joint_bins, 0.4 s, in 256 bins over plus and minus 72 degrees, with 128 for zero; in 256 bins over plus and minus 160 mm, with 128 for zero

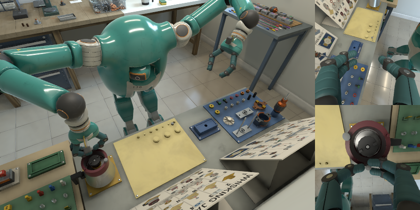R joints 126 98 -96 115 -75 83 -49, 445 -345 118, -1 -1 -100, 1 -100 1, 7, tips 0 -14 130, 12 8 130, -12 12 131. L joints 76 125 -39 127 -29 58 -143, 378 242 237, 16 -62 -76, -97 -26 1, 50, tips 0 34 146, 12 -33 147, -12 -33 147. Torso joints 388. Base. Camera 849 -295 709, -61 32 -72, 46 89 1

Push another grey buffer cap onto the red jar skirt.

129 128 129 128 129 129 129 17 128 131 128 128 128 128 128 127 128 128 128 128 128 128 128 128 101 128 128 128 128 128 128 128 128 128 128 128 128 128
